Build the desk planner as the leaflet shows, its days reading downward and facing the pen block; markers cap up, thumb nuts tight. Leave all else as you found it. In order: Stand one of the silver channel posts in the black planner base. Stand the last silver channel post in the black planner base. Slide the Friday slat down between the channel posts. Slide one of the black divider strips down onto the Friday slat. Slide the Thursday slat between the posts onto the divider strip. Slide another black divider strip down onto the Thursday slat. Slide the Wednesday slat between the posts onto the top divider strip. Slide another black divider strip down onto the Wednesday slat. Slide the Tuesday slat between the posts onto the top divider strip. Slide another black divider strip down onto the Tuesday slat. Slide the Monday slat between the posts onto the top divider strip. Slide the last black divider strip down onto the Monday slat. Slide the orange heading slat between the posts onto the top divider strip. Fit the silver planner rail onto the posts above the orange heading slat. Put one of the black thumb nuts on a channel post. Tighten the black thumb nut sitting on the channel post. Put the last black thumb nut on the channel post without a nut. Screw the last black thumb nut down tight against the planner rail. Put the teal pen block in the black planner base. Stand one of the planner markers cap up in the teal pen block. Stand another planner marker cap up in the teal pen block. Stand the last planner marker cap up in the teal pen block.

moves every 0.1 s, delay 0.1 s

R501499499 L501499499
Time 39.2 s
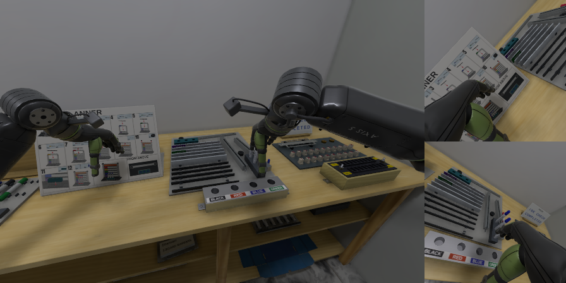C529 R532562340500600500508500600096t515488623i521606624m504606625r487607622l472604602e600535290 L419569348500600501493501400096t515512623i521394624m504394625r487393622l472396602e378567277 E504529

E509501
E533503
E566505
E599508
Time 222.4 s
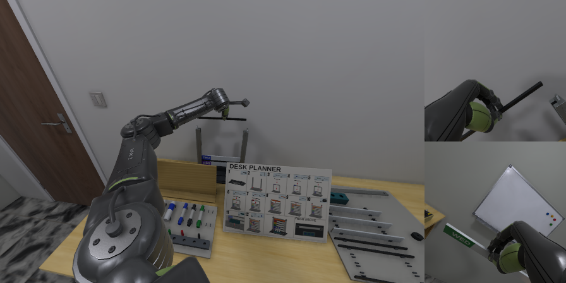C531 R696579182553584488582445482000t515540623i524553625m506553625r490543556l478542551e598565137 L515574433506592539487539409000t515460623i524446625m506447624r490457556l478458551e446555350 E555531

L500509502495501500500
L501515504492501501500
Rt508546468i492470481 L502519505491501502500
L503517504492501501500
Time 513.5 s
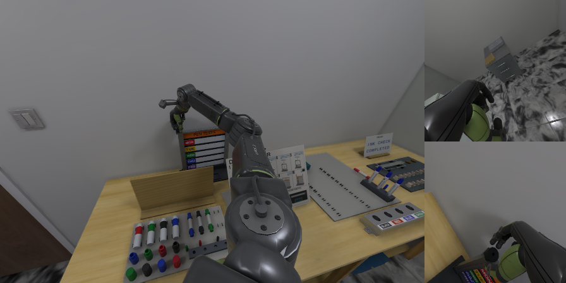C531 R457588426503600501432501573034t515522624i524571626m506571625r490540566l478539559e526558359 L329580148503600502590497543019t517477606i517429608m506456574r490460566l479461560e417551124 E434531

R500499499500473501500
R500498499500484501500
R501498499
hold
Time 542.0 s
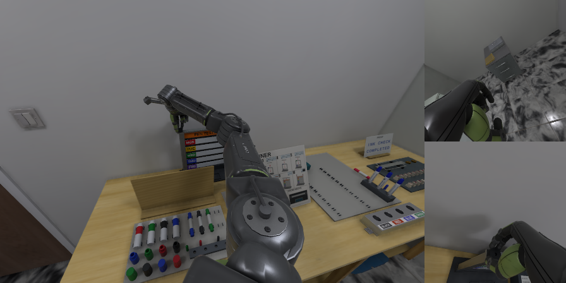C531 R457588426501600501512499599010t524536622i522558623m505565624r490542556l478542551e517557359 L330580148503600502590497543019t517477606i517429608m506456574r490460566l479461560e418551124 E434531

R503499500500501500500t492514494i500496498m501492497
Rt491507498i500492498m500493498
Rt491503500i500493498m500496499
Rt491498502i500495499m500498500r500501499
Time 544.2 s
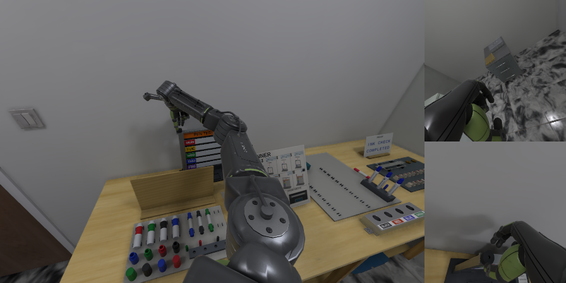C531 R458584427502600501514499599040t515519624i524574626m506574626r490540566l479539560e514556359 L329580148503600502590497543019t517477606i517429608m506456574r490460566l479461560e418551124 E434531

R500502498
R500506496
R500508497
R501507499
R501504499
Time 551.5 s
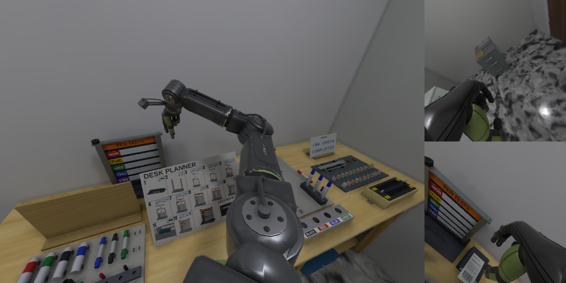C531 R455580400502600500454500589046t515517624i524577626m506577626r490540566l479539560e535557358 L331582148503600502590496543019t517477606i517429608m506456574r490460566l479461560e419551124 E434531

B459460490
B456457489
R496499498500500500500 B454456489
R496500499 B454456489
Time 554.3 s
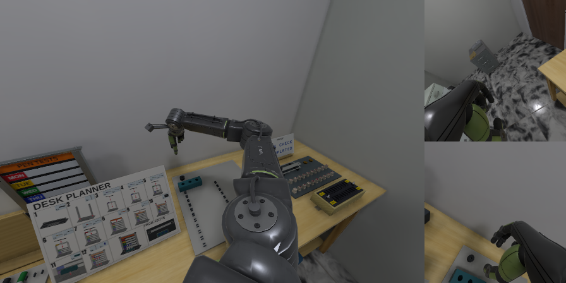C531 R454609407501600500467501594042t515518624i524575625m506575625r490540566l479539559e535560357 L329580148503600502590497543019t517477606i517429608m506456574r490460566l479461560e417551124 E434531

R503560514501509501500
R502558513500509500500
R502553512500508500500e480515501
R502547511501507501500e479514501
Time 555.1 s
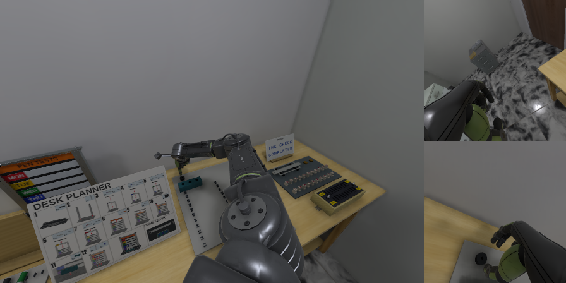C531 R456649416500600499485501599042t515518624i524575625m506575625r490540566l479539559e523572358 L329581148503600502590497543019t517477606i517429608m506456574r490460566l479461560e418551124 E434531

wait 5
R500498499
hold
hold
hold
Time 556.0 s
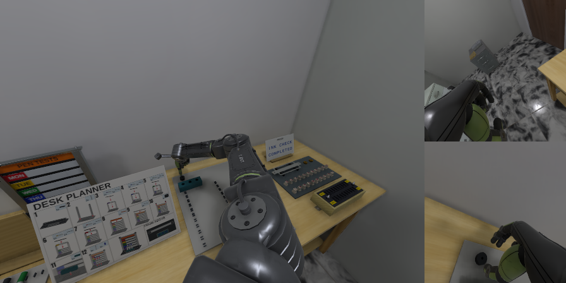C531 R456649417500600500486500599042t515518624i524575625m506575625r490540566l479539559e522572358 L329581148503600502590497543019t517477606i517429608m506456574r490460566l479461560e418551124 E434531

R502506500
R502514500500501499500
R503520500
R502523500499501499500
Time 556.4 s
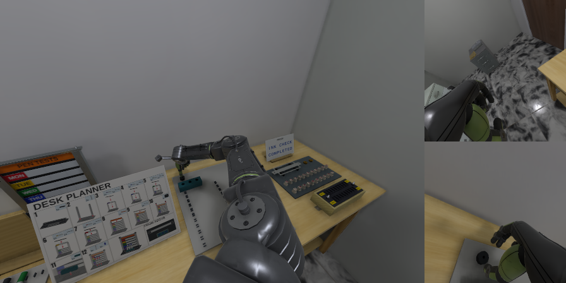C531 R456653417501600500486500599042t515518624i524575625m506575625r490540566l479539559e521574357 L329581148502600502590497543019t517477606i517429608m506456574r490460566l479461560e418551124 E434531

R502521500
R501517499
R501511499
R501507500
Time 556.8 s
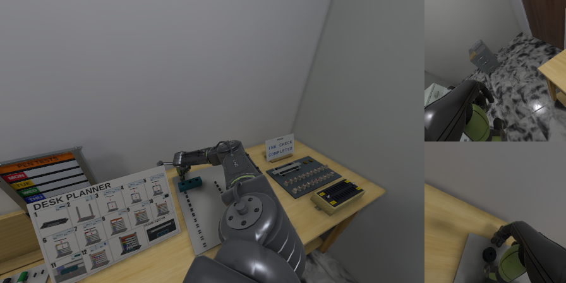C531 R457662417502600499487502599042t515518624i524575625m506575625r490540566l479539559e518578356 L329581148503600502590497543019t517477606i517429608m506456574r490460566l479461560e418551124 E434531

R501503500
hold
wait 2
R501499499t500511500i500488500m500488500
R501497499t500512500
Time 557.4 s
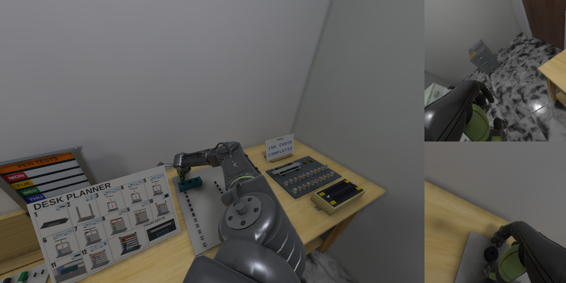C531 R457663417502600499487501599042t515518624i524575625m506575625r490540566l479539559e517579356 L329581148503600502590497543019t517477606i517429608m506456574r490460566l479461560e418551124 E434531

Rt500511500i500489500m500495500
R500498500t500499500i500499500m500499500
Rt501506498i499496498m500497498r500500499
Rt502514496i498492497m500492497r500500497l500500498
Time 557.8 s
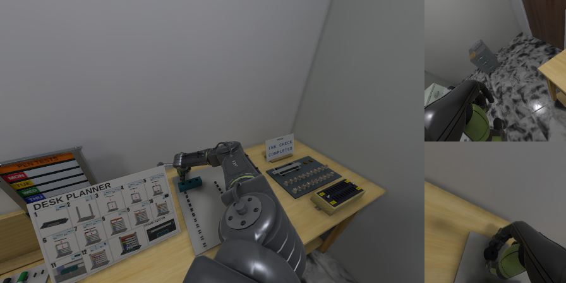C531 R457663417502600499487501599025t514526625i524567626m506566626r490540566l479539559e517579356 L329581148503600502590497543019t517477606i517429608m506456574r490460566l479461560e418551124 E434531

R501497500t502520494i498490497m500491496l501500497
R501493500m500493497r500500497
R501486500i499489497m500492497r500500497l501501498
R501476499t502515496i499490498m500494498l500500498
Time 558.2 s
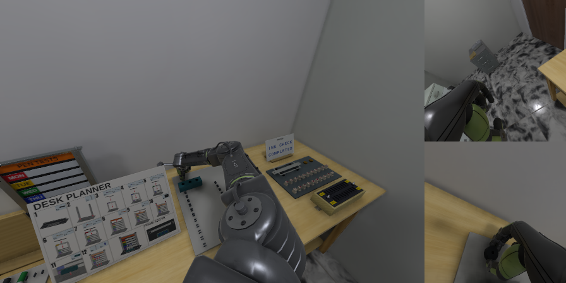C531 R457662417502600499487501599022t515528624i523566625m506563624r490540563l479540557e517578356 L329581148503600502590497543019t517477606i517429608m506456574r490460566l479461560e418551124 E434531

R501467498t502512497i499492498m499495499r500500497l500500498
R501456494l500500498
R501448490r500501497l500501498
R501443484t501514497l500501498
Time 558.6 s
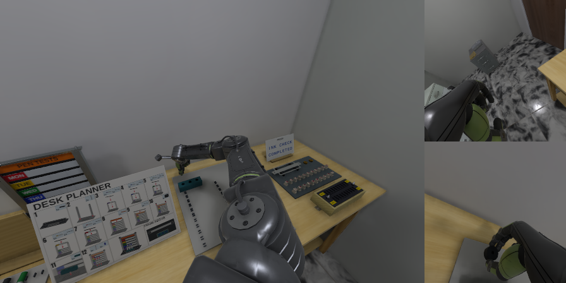C531 R456648416502600499487501599022t515527624i524566625m506563625r490540560l479540554e523573357 L329581148503600502590497543019t517477606i517429608m506456574r490460566l479461560e418551124 E434531

R501440479t501516496i499490498m500494498r500501498l500501498
R501439478t502518495i499489497m500493497r500501498
R501441478m500492497l500501499
R501446479500499499500r500501499
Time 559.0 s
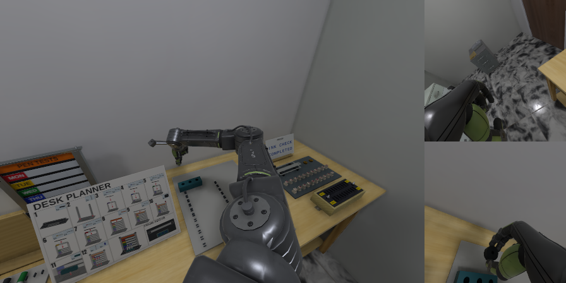C531 R456623408501600499487501599022t515528624i524566626m506563625r490541557l478541552e531564358 L329581148503600502590497543019t517477606i517429608m506456574r490460566l479461560e418551124 E434531

R501452482t502518494r499502499
R500464487
R500476491
R501488495
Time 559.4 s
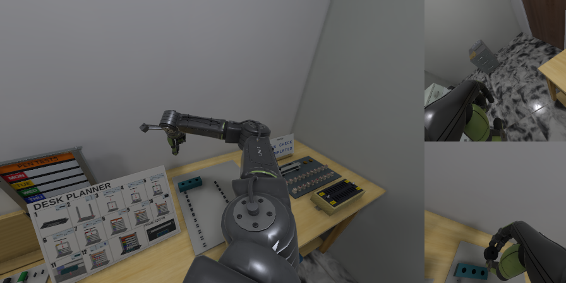C531 R457603401502600500486500599022t515528624i524565626m506563625r490543556l478542551e534561358 L329581148503600502590497543019t517477606i517429608m506456574r490460566l479461560e417551124 E434531

R501495498
hold
hold
hold
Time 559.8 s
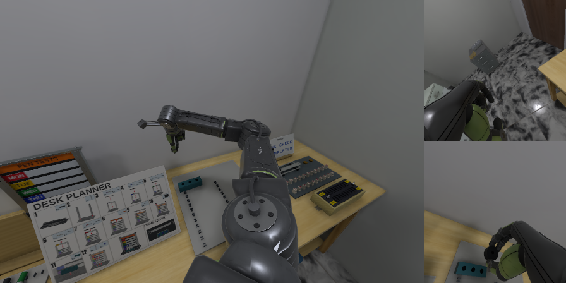C531 R456600399502600499486501599022t515528624i524565626m506563625r490543556l478542551e534560358 L329581148503600502590497543019t517477606i517429608m506456574r490460566l479461560e417551124 E434531

hold
hold
R501500499
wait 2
R501499500
hold
B502502501
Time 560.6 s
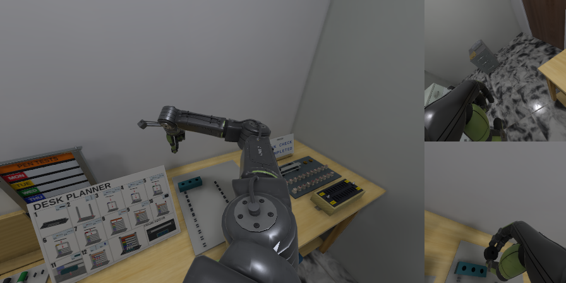C531 R457600399502600499486501599022t515528624i524565626m506563625r490543556l478542551e534560358 L329581148503600502590497543019t517477606i517429608m506456574r490460566l479461560e418551124 E434531

B508507504
B517514508
B526522513
B533530517
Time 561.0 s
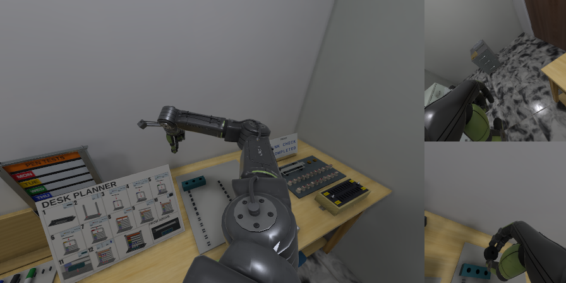C531 R456600399502600499486501599022t515528624i524565626m506563625r490543556l478542551e533561357 L328579148502600502590498543019t517477606i517429608m506456574r490460566l479461560e416551124 E434531

B539535520
B544539522
B547542523
B549544524
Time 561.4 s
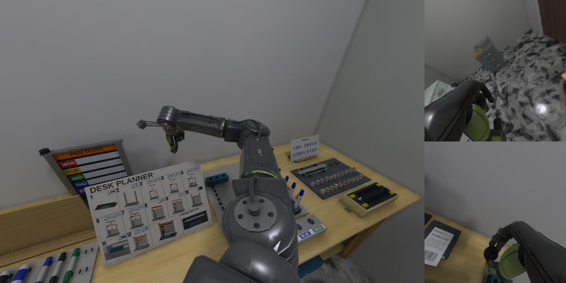C531 R456600399502600499486501599022t515528624i524565626m506563625r490543556l478542551e538561358 L329581148503600502590497543019t517477606i517429608m506456574r490460566l479461560e420551126 E434531

B548543524
B546541524
B543538522
B538534519
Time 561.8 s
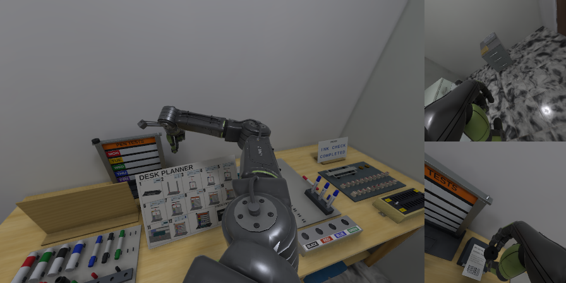C531 R457600399503600499486501599022t515528624i524565626m506563625r490543556l478542551e539560358 L330581148503600502590497543019t517477606i517429608m506456574r490460566l479461560e421551126 E434531

B532529516
B525522513
Rt503518495i498488496 B517514509
B508507504
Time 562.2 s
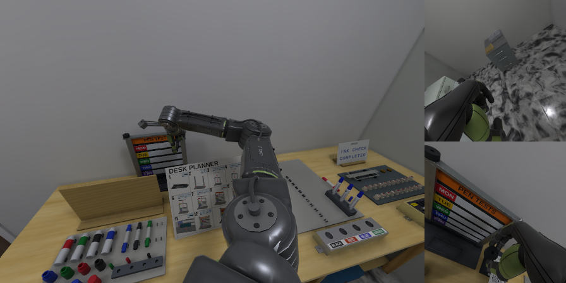C531 R457600399503600500486501599022t515528624i524565626m506563625r490543556l478542551e537560358 L330581148503600502590496543019t517477606i517429608m506456574r490460566l479461560e420551125 E434531

hold
hold
R501499500500500501500 L502498500
hold
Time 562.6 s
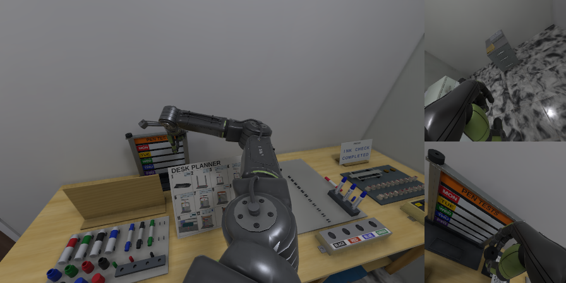C531 R457600399502600499486501599022t515527624i524565625m506562625r490543556l478542551e534560357 L330580148502600502590497543019t517477606i517429608m506456574r490460566l479461560e417551123 E434531

hold
hold
hold
hold
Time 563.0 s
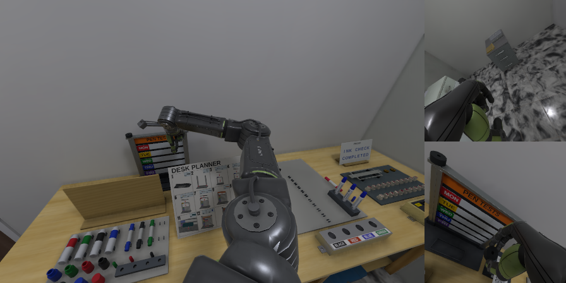C531 R456600399502600499486501599022t515527624i524565625m506562625r490543556l478542551e534561358 L329581148503600502590497543019t517477606i517429608m506456574r490460566l479461560e418551124 E434531

R503494503500497500500
R503488508500494500500 L501499500
R505480514500490501500
R506473519500486501500
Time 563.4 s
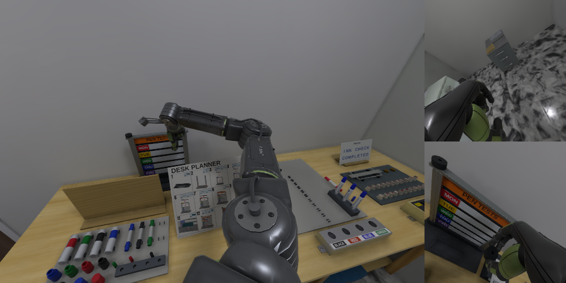C531 R457597402502600499480501598022t515527624i524565625m506562625r490543556l478542551e534560357 L329581148502600502590497543019t517477606i517429608m506456574r490460566l479461560e417551124 E434531

R508466525501481501500
R510463531501477501500
R511469536501474501500
R511480537501473500500
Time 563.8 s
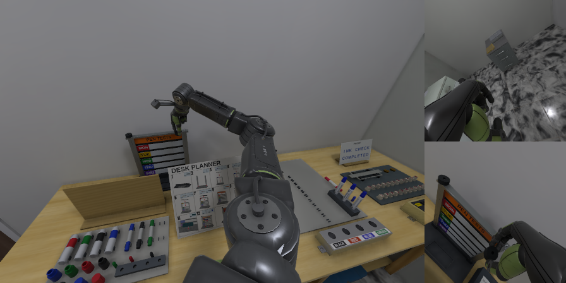C531 R460583414500600500452501588022t515527624i524565625m506562625r490543556l478542551e536558357 L329581148503600502590497543019t517477606i517429608m506456574r490460566l479461560e417551124 E434531

R510490534501475500500
R509496528501479500500
R507498521501484500500 L501499499
R505499513501489500500
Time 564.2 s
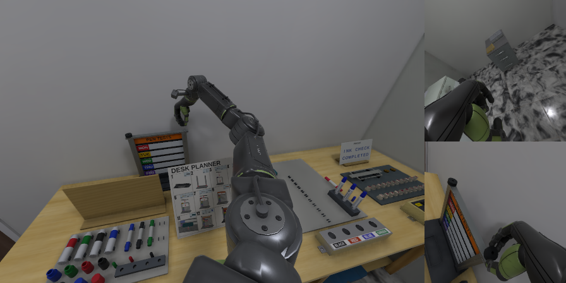C531 R464579428500600500425500566022t515527624i524565625m506562625r490543556l478542551e528557358 L329581148503600502590497543019t517477606i517429608m506456574r490460566l479461560e417551124 E434531

R504499506501494500500
hold
hold
hold
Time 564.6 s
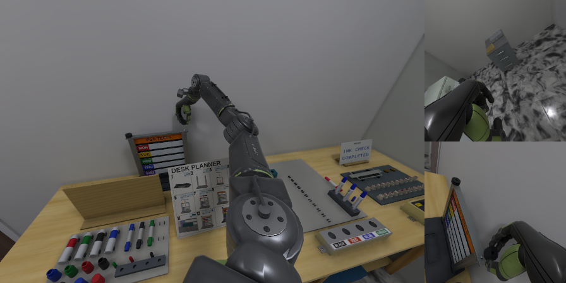C531 R465579431500600500420500560022t515527624i524565625m506562625r490543556l478542551e523556359 L329581148502600502590497543019t517477606i517429608m506456574r490460566l479461560e417551124 E434531

R500504499
R500509498501501499500
R501510498501502499500
R501509498
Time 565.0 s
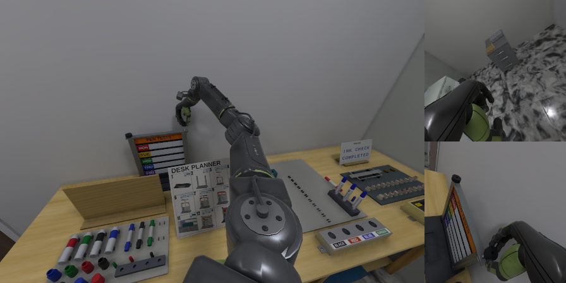C531 R465582430501600501421500561022t515527624i524565625m506562625r490543556l478542551e524557359 L329581148503600502590497543019t517477606i517429608m506456574r490460566l479461560e418551124 E434531

R501507498
R501506499500500499500
hold
hold
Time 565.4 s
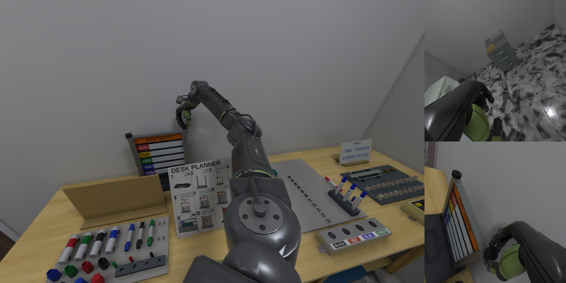C531 R465585430502600501421501561022t515527624i524565625m506562625r490543556l478542551e526558359 L329581148502600502590497543019t517477606i517429608m506456574r490460566l479461560e417551124 E434531

hold
hold
hold
R501498498
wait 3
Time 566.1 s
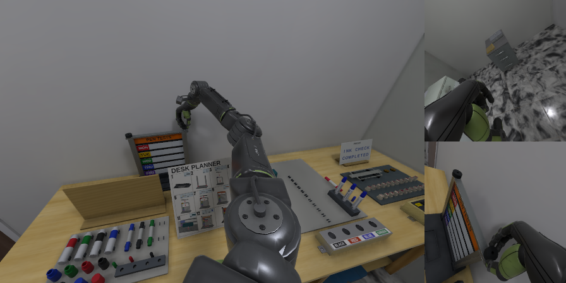C531 R465585430502600501421501561022t515527624i524565625m506562625r490543556l478542551e526559359 L329581148503600502590497543019t517477606i517429608m506456574r490460566l479461560e417551124 E434531

hold
R500500499501500501500
R500501499
R501501499
R501501499
R501502499
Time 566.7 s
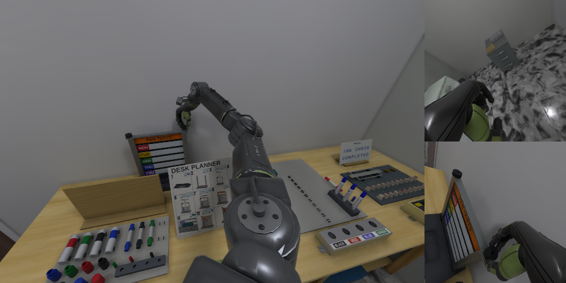C531 R464586430501600502421500561022t515527624i524565625m506562625r490543556l478542551e527559358 L329581148503600502590497543019t517477606i517429608m506456574r490460566l479461560e417551124 E434531

R501502499t501519494m500494497
R501500499
hold
hold
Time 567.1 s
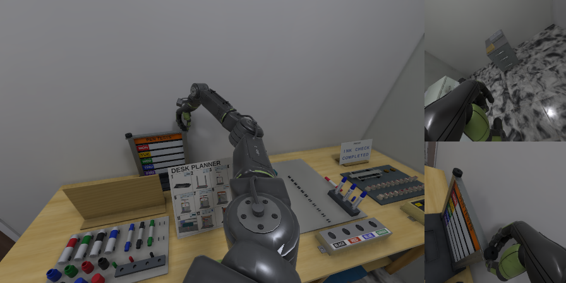C531 R464587430501600502421500561022t514527624i524565625m506563624r490543556l478542551e527559358 L329581148503600502590497543019t517477606i517429608m506456574r490460566l479461560e417551124 E434531

R501500499499500498500
R500501500499500497500
R500501500
R501500499500501499500
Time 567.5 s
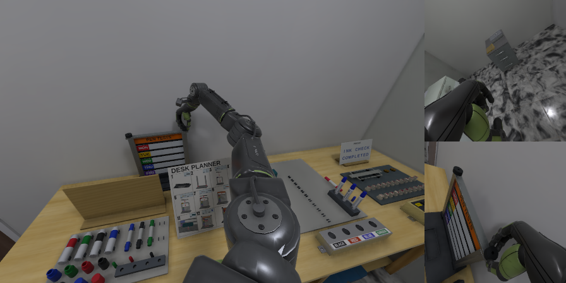C531 R464588430504600501421502561022t514527624i524565625m506563624r490543556l478542551e525559359 L329581148502600502590497543019t517477606i517429608m506456574r490460566l479461560e417551124 E434531

R501501499500507500500t504519495
R501501499500515500500
R502501499500528500500
R501501499500539500500
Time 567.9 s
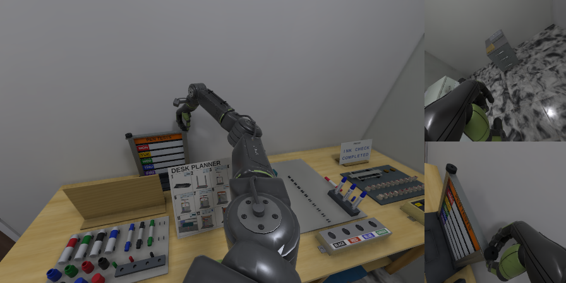C531 R464588430504600500428503570022t514527624i524564625m506563624r490543556l478542551e527559359 L329581148502600502590497543019t517477606i517429608m506456574r490460566l479461560e417551124 E434531

R501501499501545499500e493499501
R500501499501546499500
R500501499501547500500
R501501499501548500500
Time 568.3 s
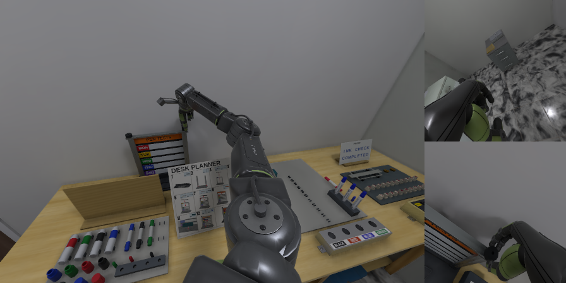C531 R465588430504600499483501599022t514527624i524564625m506563624r490543556l478542551e524559359 L329581148502600502590497543019t517477606i517429608m506456574r490460566l479461560e417551124 E434531

R501501499501547500500
R500502499500543499500
R500502499500533499500
R501501498500521499500
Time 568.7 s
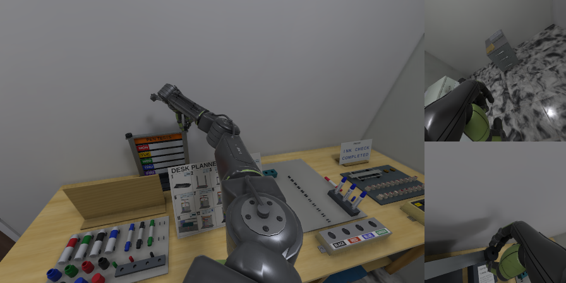C531 R465588430503600498549500587021t514527624i524564625m506563624r490543556l478542551e506558358 L329581148503600502590497543019t517477606i517429608m506456574r490460566l479461560e417551124 E434531

R502501499500510500500t506519495i497489497
R501502500500504500500
hold
hold
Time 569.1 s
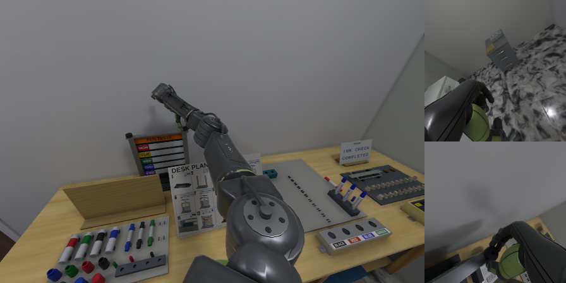C531 R465588430503600498565500576022t515527624i523565625m506563624r490543556l478542551e499557357 L329581148503600502590497543019t517477606i517429608m506456574r490460566l479461560e418551124 E434531

Rt503514496i499491497m500495498
Rt501505499i500497499m500498500
Rt500499500i500501500m500501500
Rt500497500i500503500m500503500
Rt500495500i500505500m500505500
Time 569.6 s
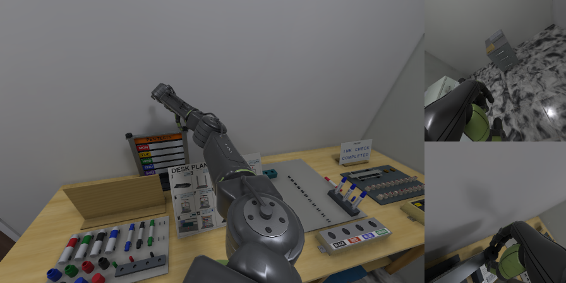C531 R465588430503600498566499575024t515526624i523566625m506563625r490543556l478542551e498556357 L329581148503600502590497543019t517477606i517429608m506456574r490460566l479461560e418551124 E434531

Rt500493500i500507500m500509500r500498504l501498503
Rt500496500i501505500r500499504l500499503
R502498499m500504501r500498507l500499504
R502498499500498500500
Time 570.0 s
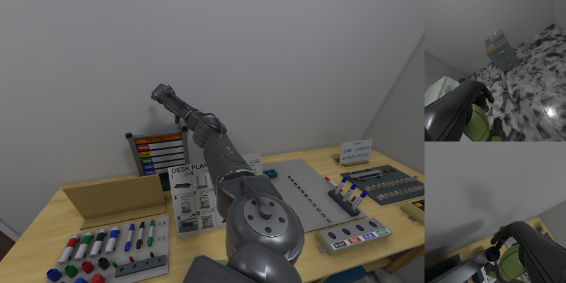C531 R465588430503600498565499576038t515520624i523573625m506572624r490541559l478541553e498557356 L329581148503600502590497543019t517477606i517429608m506456574r490460566l479461560e418551124 E434531

R501498499500492500500r500500504
R501499499500483501500r500500502l501498503e524502505 Le499501501
R501499500500469501500r500500502l501498503
R502498499499457501500l501499503
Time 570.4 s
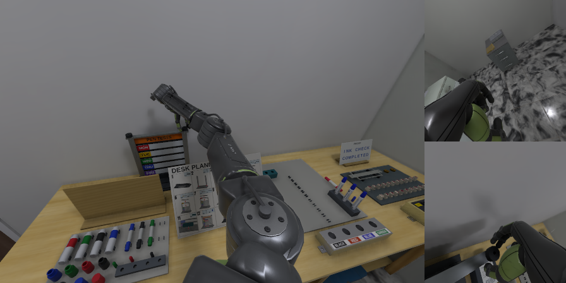C531 R465588430503600498555500584039t515520624i524574625m506573626r490541564l478540556e504558358 L329581148503600502590497543019t517477606i517429608m506456574r490460566l479461560e418552124 E434531

R502498499499451501500r500500501
R501497499499449502500r500500501
R500497499499449502500
R499497499500450502500
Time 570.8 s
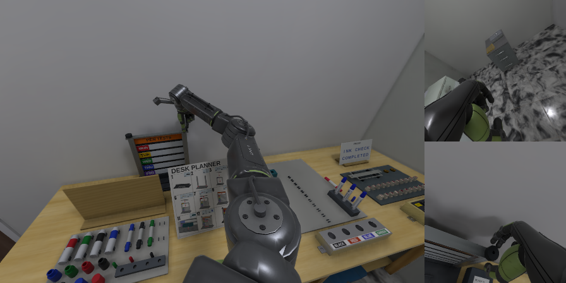C531 R465589430504600498488502599039t515520624i524574625m506573626r490540566l479539559e523560359 L329581148502600502590497543019t517477606i517429608m506456574r490460566l479461560e417552124 E434531

R500498500500452501500
R501497500500455501500
R500497500500464502500
R500498499501474501500
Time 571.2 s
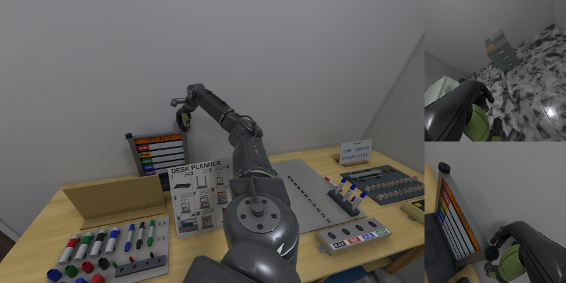C531 R464588430503600499426503567039t515520624i524574625m506573626r490540566l479539559e526560359 L329581148503600502590497543019t517477606i517429608m506456574r490460566l479461560e417552124 E434531

R501499499501485500500
hold
hold
R501499498500500500500t500502500i500498500m500497500
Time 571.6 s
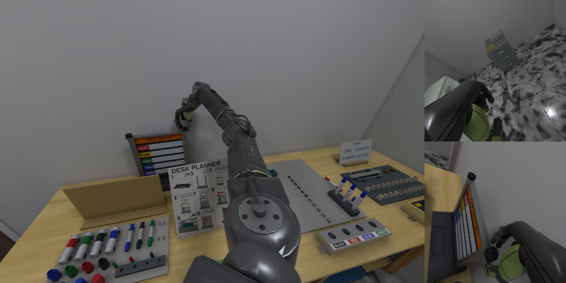C531 R464588430502600500411502546038t515520624i524574625m506573626r490540566l479539559e522559359 L329581148503600502590497543019t517477606i517429608m506456574r490460566l479461560e418552124 E434531

Rt500510500i500490500m500495500
Ri500493500m500495500
Rt500504500i500495500m500494500
Rm500499500
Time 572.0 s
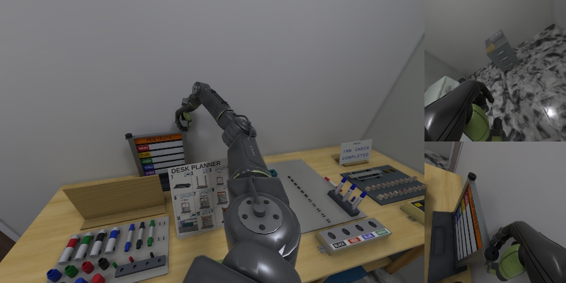C531 R464588430502600500411502546026t515526624i524567626m506568626r490540566l479539559e522559359 L329581148502600502590497543019t517477606i517429608m506456574r490460566l479461560e417552124 E434531

Rt501510497i499494498m500495498r500500498l500500499
Rt502519494i499491497m500493496r500500497l501500497
Rt501517495m500493497
Rt502519494i499491497m500492497r500500497l501501497
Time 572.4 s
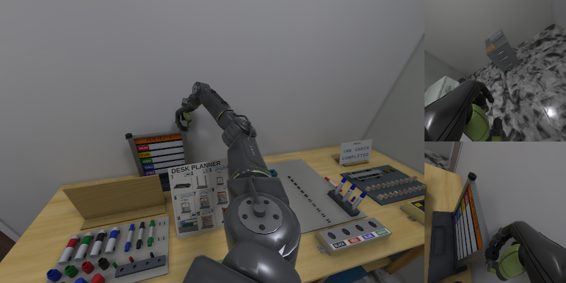C531 R464588430503600500411502546023t515528624i524565625m506566625r490540564l479539558e522559359 L329581148503600502590497543019t517477606i517429608m506456574r490460566l479461560e417552124 E434531

R501498499500506500500i498490497r500500497
R501498499500514500500t502520494i498489497m500491497l500500498
R501498499500525500500r500500497l500500498
R501498499501536500500e516499499
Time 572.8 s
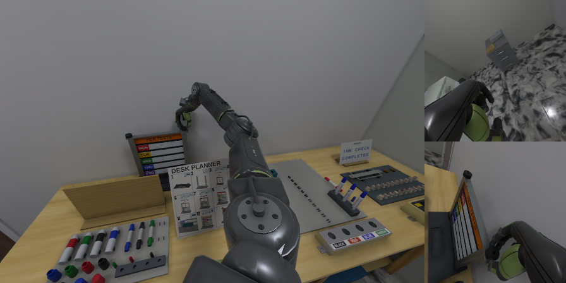C531 R464588430503600500416502555022t514529624i524565625m506566625r490540561l479540555e524560359 L329581148503600502590497543019t517477606i517429608m506456574r490460566l479461560e417552124 E434531

R501498499501544500500r500501497l500501498
R500498499501548501500t504521493i498489497m499490496l500501498
R499499499501550501500t505526491i498487496m499488495r500501498
R499499500501552500500t505528489i498485495m500486494r500501498l500501499
